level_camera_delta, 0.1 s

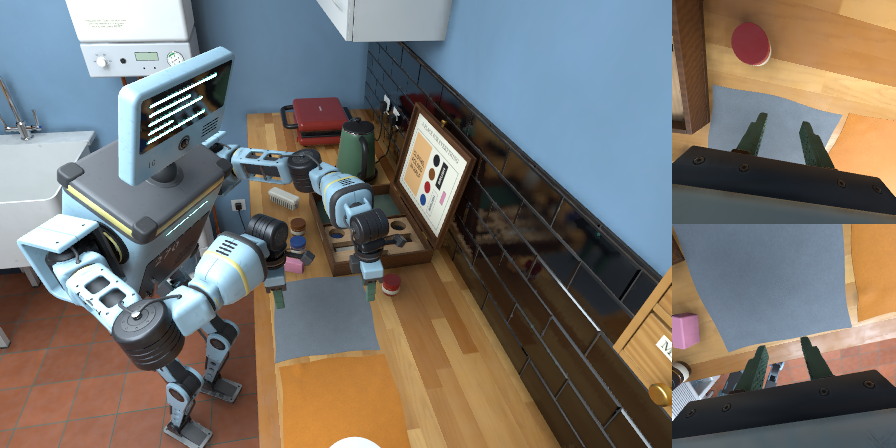R -116 792 716, 7 100 2, 16 0 -99, 46. L 108 794 748, 7 100 1, 16 0 -99, 46. Base. Camera 885, 2 62 79, 100 -3 0

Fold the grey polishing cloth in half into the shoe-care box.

R500505501 L500505501500501500500 B500500500
